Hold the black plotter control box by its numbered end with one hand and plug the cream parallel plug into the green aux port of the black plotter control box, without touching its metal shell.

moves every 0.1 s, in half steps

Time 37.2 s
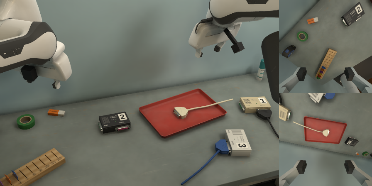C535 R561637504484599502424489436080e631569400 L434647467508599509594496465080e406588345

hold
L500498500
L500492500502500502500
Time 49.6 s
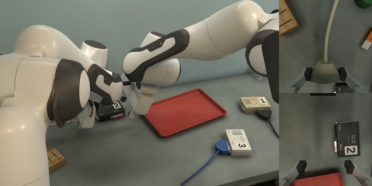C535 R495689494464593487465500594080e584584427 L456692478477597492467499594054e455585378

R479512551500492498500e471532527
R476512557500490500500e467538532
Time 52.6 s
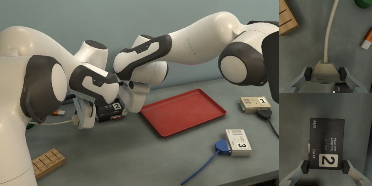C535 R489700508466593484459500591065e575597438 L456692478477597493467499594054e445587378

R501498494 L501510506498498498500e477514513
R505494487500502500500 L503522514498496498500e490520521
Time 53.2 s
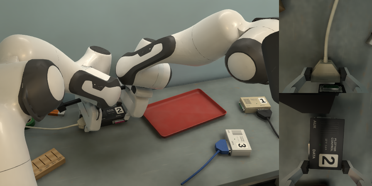C535 R491700501466593485460500592065e577593434 L459702485478597490462501592054e442596387

L518518516e494524519
R500500498 L517510508502498500500e493516511
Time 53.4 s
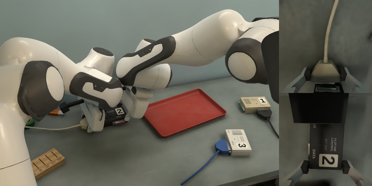C535 R492700501466593485460500592065e577593434 L462704487478597490461500592054e441599390

L509502505
L500500502500500500500
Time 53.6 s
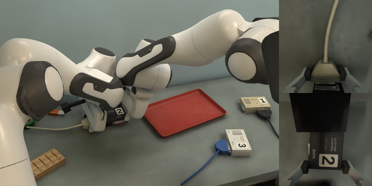C535 R492700501466593485460500592065e577593434 L462704487478597491461500592054e441599390

hold
hold
Le492504501
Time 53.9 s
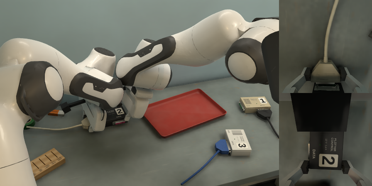C535 R492700501466593485460500592065e577593434 L462704487478597491461500592054e441600390

L502500500e472514503
Le458522505
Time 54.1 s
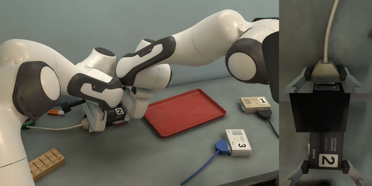C535 R492700501466593485460500592065e577593434 L462704487478597491461500592054e438601391

Le454526505
Le454530505
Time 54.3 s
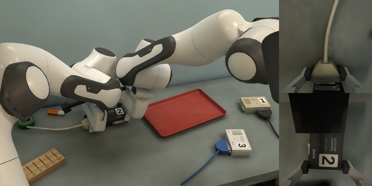C535 R492700501466593485460500592065e577593434 L463704487478597491461500592054e433603391

Le454534505
Le454538505
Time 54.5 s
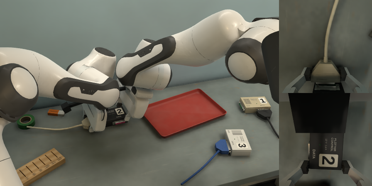C535 R492700501466593485460500592065e577593434 L462704487478597491461500592054e428607391

Le454542505
Le460542504
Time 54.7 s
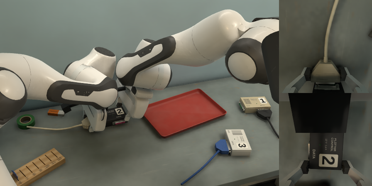C535 R492700501466593485460500592065e577593434 L462704487478597491461500592054e423611392

Re511498511
Re523498524 L500500500
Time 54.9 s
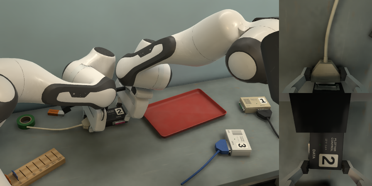C535 R491700501466593485460500592065e578593435 L462704487478597491461500592054e420614392

Re527500529
Re527500529
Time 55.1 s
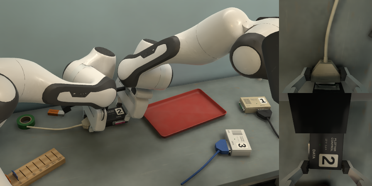C535 R491700501466593485460500592065e581593438 L462704487478597491461500592054e420614392

Re527502529
R502500500e530504531
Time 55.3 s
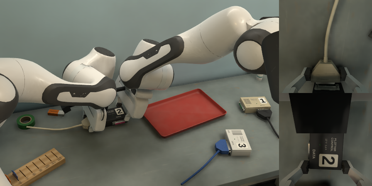C535 R491700501466593485460500592065e584593441 L462704487478597491461500592054e420614392

Re530506531
Re530508531
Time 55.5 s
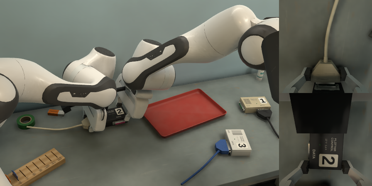C535 R492700501466593485460500592065e587593444 L462704487478597491461500592054e420614392

Re532510533
Re527510529 L500500502
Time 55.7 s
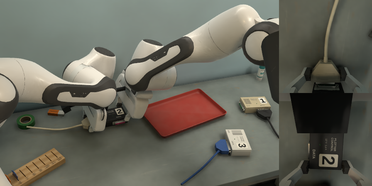C535 R492700500466593485460500592065e590594448 L462704487478597491461500592054e420614392

L501502506500502500500
L501504510500504500500
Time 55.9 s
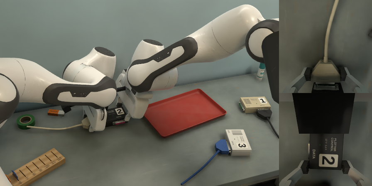C535 R492700501466593485460500592065e592595449 L462704488478597491461500592054e420615392

L505502508500504500500
L508500503
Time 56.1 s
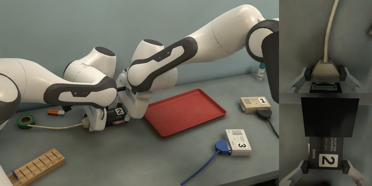C535 R492700501466593485460500592065e592595450 L463704489478597491463500593054e421615393

L508500503
R498500500 L506500503
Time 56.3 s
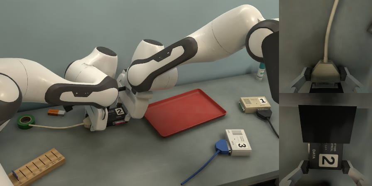C535 R492700501466593485461500592065e592595450 L464704489478597491463500593054e422615393

R496500498 L508500503
R491502495 L513500505e501510506
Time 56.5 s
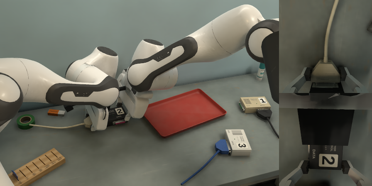C535 R492700501466593485460500592065e592595450 L464704489477597491463500593054e422616394

R485502494 L517500506500502498500
R481504490500498500500 L523500510
